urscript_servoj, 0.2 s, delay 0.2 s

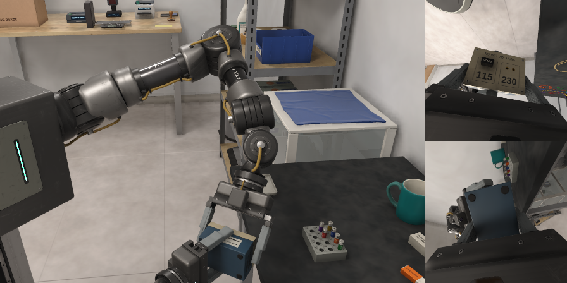R joints 55 0 -72 83 -15 2 -37, 506 270 112, 10 100 -1, 0 -1 -100, 70. L joints -55 123 41 111 -26 30 74, 512 271 118, 12 -67 -73, 98 18 -1, 110. Torso joints 616. Camera 858 -209 665, -56 69 -46, 78 63 0
servoj([0.9602, -0.0035, -1.2523, 1.4432, -0.2670, 0.0359, -0.6457]) # right
rq_move(93) # right
servoj([-0.9525, 2.1446, 0.7223, 1.9324, -0.4477, 0.5184, 1.2850]) # left
rq_move(0) # left
set_torso([0.616])

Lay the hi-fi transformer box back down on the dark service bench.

servoj([0.9603, -0.0022, -1.2513, 1.4486, -0.2643, 0.0350, -0.6466]) # right
rq_move(116) # right
servoj([-0.9444, 2.1484, 0.7076, 1.9372, -0.4352, 0.5140, 1.2906]) # left
